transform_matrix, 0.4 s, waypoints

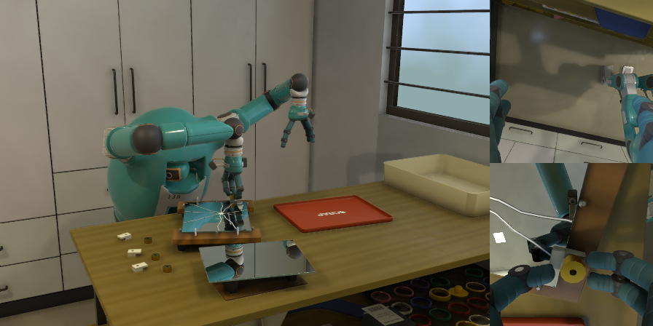R 426 16 64, 1 0 -100, -96 28 -1, 30, tips 0 -24 129, 12 23 131, -12 23 130. L 270 450 170, -1 0 -100, 0 -100 0, 126, tips 0 75 145, 12 -74 147, -12 -74 147. Base. Camera 1816 -1011 640, -76 59 -26, 61 79 0
right matrix: -0.284 -0.959 0.009 0.426 -0.959 0.284 -0.001 0.016 -0.001 -0.009 -1.000 0.064; gripper: 0.030; thumb: 0.000 -0.024 0.129; index: 0.012 0.023 0.131; middle: -0.012 0.023 0.130
left matrix: 1.000 0.000 -0.008 0.270 0.000 -1.000 0.003 0.450 -0.008 -0.003 -1.000 0.170; gripper: 0.126; thumb: 0.000 0.075 0.145; index: 0.012 -0.074 0.147; middle: -0.012 -0.074 0.147
base: 0.000 0.000 0.000

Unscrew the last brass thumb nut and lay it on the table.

right matrix: -0.831 -0.557 0.010 0.427 -0.557 0.831 0.001 0.016 -0.009 -0.005 -1.000 0.065; gripper: 0.016; thumb: 0.000 -0.017 0.129; index: 0.012 0.015 0.131; middle: -0.012 0.015 0.130
left matrix: 1.000 0.000 0.000 0.270 0.000 -1.000 -0.001 0.450 0.000 0.001 -1.000 0.171
